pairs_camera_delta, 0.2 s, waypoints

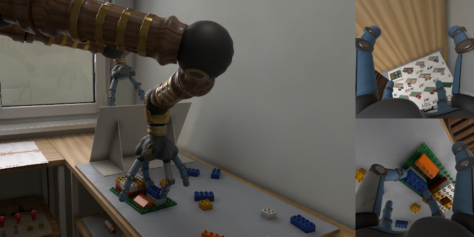R -67 224 1080, -2 98 17, -57 -15 81, 56, tips 0 -38 177, 117 0 177, 1 38 176, -116 0 177. L -257 -97 1745, 18 98 3, 59 -13 80, 195, tips 0 110 179, 110 0 179, 0 -110 179, -110 0 179. Base. Camera 469, 2 -98 -18

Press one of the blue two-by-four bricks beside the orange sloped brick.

R: position x=+1 y=+3 z=-1 rotation rx=+0.0 ry=-0.1 rz=+0.2 grip=-14 thumb thumb_x=+0 thumb_y=+7 thumb_z=-3 index index_x=-1 index_y=+0 index_z=+0 middle middle_x=+0 middle_y=-10 middle_z=-3 ring ring_x=+0 ring_y=+0 ring_z=+0 | L: position x=+1 y=+0 z=+0 rotation rx=+0.0 ry=+0.0 rz=+0.1 | base forward=+0 left=+0 turn_left=+0.0
